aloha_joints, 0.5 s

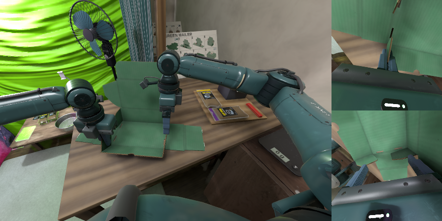R joints 84 33 -78 100 94 -100 -4, 432 -111 93, -12 5 -99, 94 -32 -13, 110. L joints 91 37 -95 108 89 -86 52, 426 121 46, 0 0 -100, -33 -94 0, 2. Torso joints 338. Base. Head -14 41. Camera 110 -21 434, 73 -19 -66, -25 -97 0
[1.584, 0.641, -1.652, 1.880, 1.561, -1.495, 0.903, 0.02, 1.470, 0.578, -1.362, 1.740, 1.648, -1.745, -0.066, 1.00, 0.338, 0.000, 0.000, 0.000, -0.251, 0.722]

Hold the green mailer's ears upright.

[1.554, 0.402, -1.661, 1.409, 1.824, -1.782, 0.691, 0.00, 1.454, 0.573, -1.367, 1.717, 1.664, -1.745, -0.085, 1.00, 0.338, 0.000, 0.000, 0.000, -0.250, 0.722]
